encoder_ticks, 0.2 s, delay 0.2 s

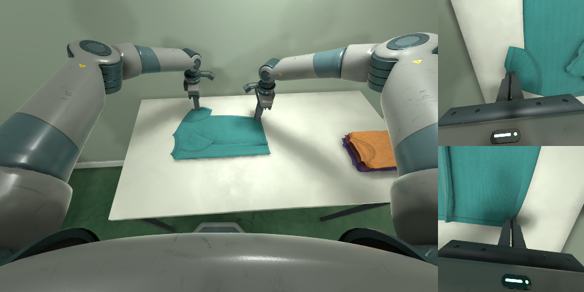R joints 91 26 -119 79 -84 62 -43, 693 -194 15, 1 0 -100, 100 6 1, 4. L joints 87 12 -116 55 102 -66 -45, 759 115 19, 1 1 -100, -100 -6 -1, 4. Torso joints 725. Base. Head 0 57. Camera 127 0 636, 54 0 -84, 0 -100 0
3082,2348,695,2941,1093,2749,1561,4,3041,2180,731,2676,3212,1292,1538,4,725,0,0,2048,2048,2700

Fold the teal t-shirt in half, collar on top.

3103,2369,683,3005,1042,2720,1620,0,3090,2223,716,2811,3155,1332,1641,6,725,0,0,2048,2048,2700
